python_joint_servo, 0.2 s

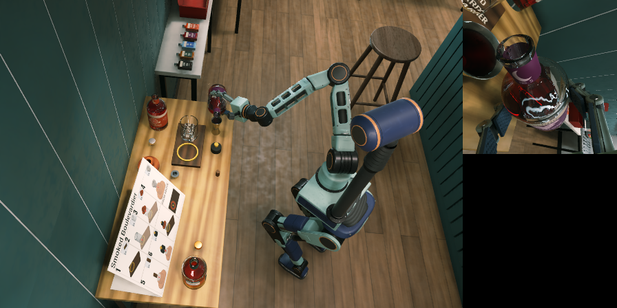R joints 48 55 81 127 39 -62 18, 652 89 942, 91 1 -40, 40 1 91, 87. Torso joints 224. Base. Camera -99 1011 2330, 31 -45 -84, -75 -65 7
arm.servo_j([0.846, 0.967, 1.408, 2.212, 0.679, -1.077, 0.319])
arm.gripper.move(0.087)
torso.move(0.224)
base.move(0.000, 0.000, 0.000)

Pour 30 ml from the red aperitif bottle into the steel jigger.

arm.servo_j([0.848, 0.964, 1.411, 2.218, 0.673, -1.083, 0.321])
arm.gripper.move(0.078)
